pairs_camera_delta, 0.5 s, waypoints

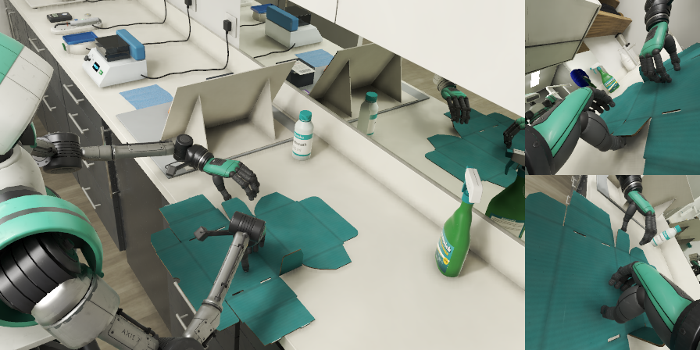R -43 206 1331, 6 81 59, -6 -59 81, 43, tips 15 17 125, 21 75 125, 4 76 125, -12 77 122, -28 79 109. L -58 65 1485, 51 83 22, -72 27 64, 62, tips 15 -8 124, 21 -84 125, 4 -84 125, -12 -85 122, -27 -86 109. Base. Camera 956, 5 -82 -58

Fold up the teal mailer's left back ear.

R: position x=-1 y=+12 z=+7 rotation rx=-0.3 ry=-0.2 rz=+0.1 grip=+1 thumb thumb_x=+1 thumb_y=+3 thumb_z=+0 index index_x=+1 index_y=+7 index_z=+1 middle middle_x=+0 middle_y=+1 middle_z=+0 ring ring_x=+0 ring_y=+0 ring_z=+0 little little_x=+0 little_y=+0 little_z=+0 | L: position x=+23 y=+0 z=-40 rotation rx=+4.5 ry=-0.7 rz=+9.0 grip=-4 thumb thumb_x=+0 thumb_y=-2 thumb_z=+0 index index_x=+0 index_y=+1 index_z=+0 middle middle_x=+0 middle_y=+2 middle_z=+0 ring ring_x=+0 ring_y=+2 ring_z=+0 little little_x=+0 little_y=+1 little_z=+0 | base forward=+0 left=+0 turn_left=+0.0
